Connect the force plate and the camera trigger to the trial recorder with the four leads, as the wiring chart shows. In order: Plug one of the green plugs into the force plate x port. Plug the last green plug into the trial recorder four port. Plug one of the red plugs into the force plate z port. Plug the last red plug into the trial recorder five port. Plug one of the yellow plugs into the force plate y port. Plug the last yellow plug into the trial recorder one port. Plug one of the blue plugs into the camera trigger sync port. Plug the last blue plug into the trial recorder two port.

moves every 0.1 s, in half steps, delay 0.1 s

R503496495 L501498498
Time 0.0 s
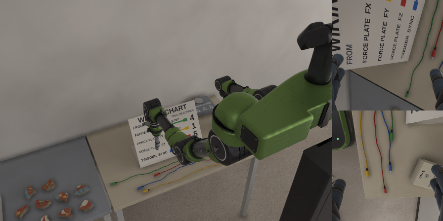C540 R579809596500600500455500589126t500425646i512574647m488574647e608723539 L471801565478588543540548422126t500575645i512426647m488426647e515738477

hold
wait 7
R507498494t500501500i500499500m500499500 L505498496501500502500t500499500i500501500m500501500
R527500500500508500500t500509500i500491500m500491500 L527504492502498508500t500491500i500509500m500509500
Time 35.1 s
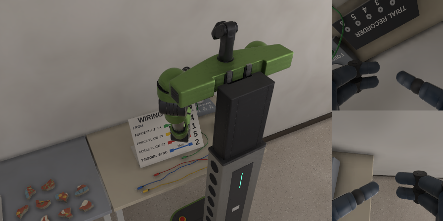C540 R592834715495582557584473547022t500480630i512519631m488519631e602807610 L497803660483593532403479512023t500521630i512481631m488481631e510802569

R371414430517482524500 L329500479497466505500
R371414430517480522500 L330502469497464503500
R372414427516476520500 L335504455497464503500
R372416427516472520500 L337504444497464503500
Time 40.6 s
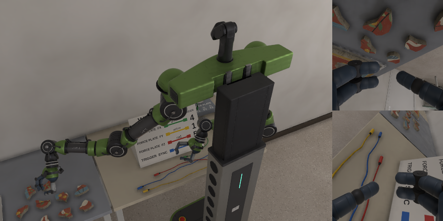C540 R506839559417551479447436556022t500480630i512519631m488519631e630806581 L333832500453579459575511435023t500521630i512481631m488481631e432781532

R500574548486514467500
R500566544487512470500
R500552535489510476500
R502540527491508482500
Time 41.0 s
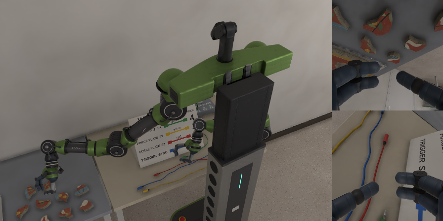C540 R505851567425563480441451564022t500480630i512519631m488519631e623808577 L333832500453579459575511435023t500521630i512481631m488481631e432781532

R503524516
hold
hold
hold
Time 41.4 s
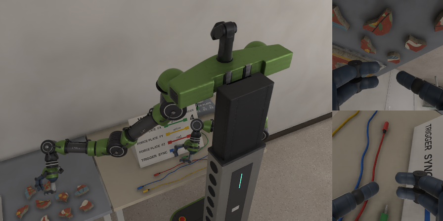C540 R506856570429567480440457567022t500480630i512519631m488519631e620809576 L333832500453579459575511435023t500521630i512481631m488481631e432781532

hold
R518488511502498501500
R536480523503498503500
R555486538502500501500
R565500545501504498500
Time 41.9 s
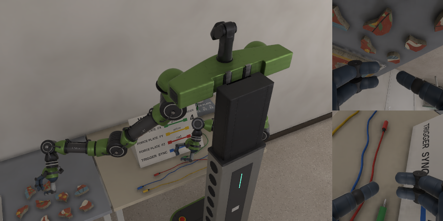C540 R509854573428567480440456566022t500480630i512519631m488519631e623808574 L333832500453579459575511435023t500521630i512481631m488481631e432781532

R562510542499508496500 L504496499
R553512532
R535508519
hold
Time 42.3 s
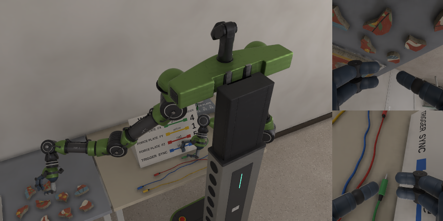C540 R517855578429568482441457568022t500480630i512519631m488519631e627807570 L333832500453579459575511435023t500521630i512481631m488481631e432781532

hold
hold
hold
R498510499t500504500i500496500m500496500
R493520498501502502500t500503499i500498499m500498499
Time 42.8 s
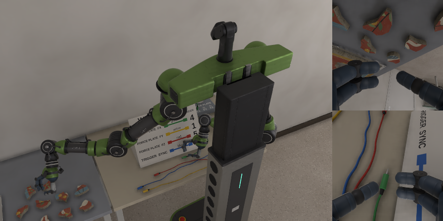C540 R519856579429568482441457569022t500480630i512519631m488519631e628806569 L333832500453579459575511435023t500521630i512481631m488481631e432781532

R491528498t500509495i500493497m500493497
R493528498t500503499i500498499m500498499
R498524499t500507496i500494497m500494497
R499522498t500500501i500500501m500500501
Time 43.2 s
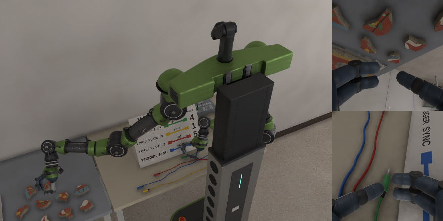C540 R517860579428568483442456569010t500486627i512514629m488514629e627807569 L333832500453579459575511435023t500521630i512481631m488481631e432781532

R502516499t500497503i500501502m500501502
R502514499
R502510499
R502508499
